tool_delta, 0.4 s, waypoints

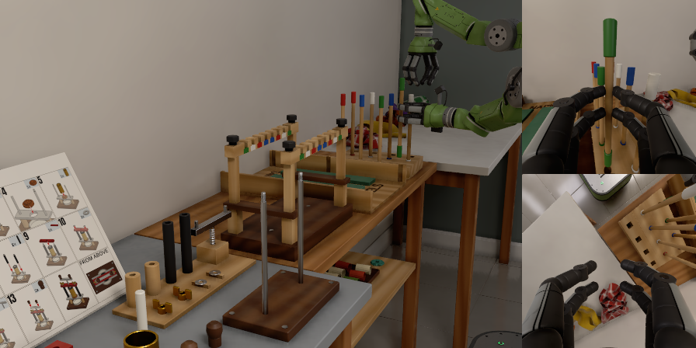R 537 264 2133, -3 100 -2, -90 -4 -44, 33, tips 18 -25 147, 18 25 147, -18 24 146, -18 -25 147. L 434 330 1917, -72 -1 69, 69 0 72, 6, tips 19 11 146, 18 -12 146, -18 -11 146, -18 11 146. Base. Camera 1301, 0 26 96, 100 2 0

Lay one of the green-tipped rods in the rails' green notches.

R500500500500500500499t500499500i500500500m500499501r500501500 L528398513538503462494t500488494i500518492m500517492r500483493 B500500500
